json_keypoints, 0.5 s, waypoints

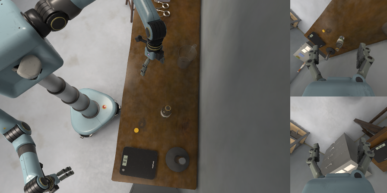R 516 -241 180, 0 0 -100, 0 100 0, 104. L 401 471 382, 16 -21 -96, -9 97 -23, 104. Camera 687 206 1233, -22 16 -96, 64 77 -1
{"right": {"points": [515.7, -241.0, 299.6, 515.6, -303.0, 179.6, 515.6, -179.0, 179.5]}, "left": {"points": [380.9, 496.2, 497.5, 394.9, 530.8, 367.7, 406.2, 410.6, 396.1]}}

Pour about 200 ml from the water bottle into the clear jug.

{"right": {"points": [515.6, -240.9, 299.4, 515.6, -302.9, 179.4, 515.6, -178.9, 179.4]}, "left": {"points": [416.2, 458.4, 433.7, 463.4, 432.6, 309.8, 491.8, 351.9, 399.5]}}
